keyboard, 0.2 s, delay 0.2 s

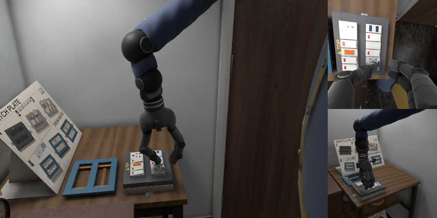R -10 473 751, 15 99 3, 98 -15 10, 28, tips 0 -25 176, 15 25 178, -15 25 178. Base. Camera 567, -1 38 93, 100 3 0

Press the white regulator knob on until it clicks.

> a1 f5 z3 thumb 0 -1 0
